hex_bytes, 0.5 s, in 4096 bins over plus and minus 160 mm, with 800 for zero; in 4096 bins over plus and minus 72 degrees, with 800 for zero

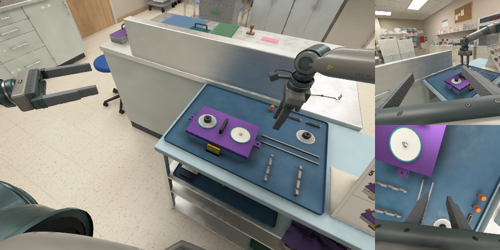R 352 510 461, -1 100 0, 36 0 93, 47. L -284 294 435, 89 7 46, 46 -4 -89, 128. Base. Camera 600, 0 76 65, 100 0 0

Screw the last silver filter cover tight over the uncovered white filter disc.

3E28928C58057FE3049B6800800800800800800000800800800
